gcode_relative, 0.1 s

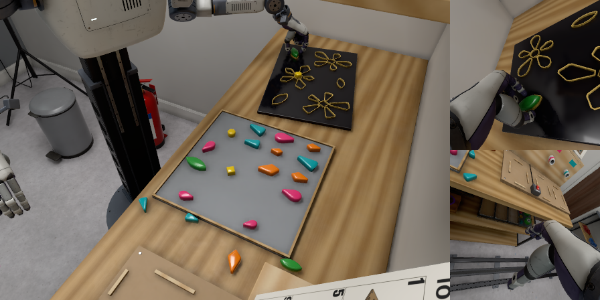R 190 -370 85, 0 0 -100, 100 0 0, 96, tips 15 -12 123, 21 106 124, 4 106 125, -13 107 122, -28 104 102. L 82 678 31, 0 -1 -100, -50 -87 1, 21, tips 15 -23 124, 15 -72 126, 6 -44 71, -10 -40 64, -22 -40 57. Base. Camera 876 -247 724, -56 40 -73, 60 80 -2

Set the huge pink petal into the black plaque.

T2 G91 G1 X2.6 Y-2.6 Z6.8 A0.0 B0.0 C-0.5 S19.9
T2 M100 (ring) 0.1 0.1 1.1
T2 M100 (little) -0.1 0.1 1.2
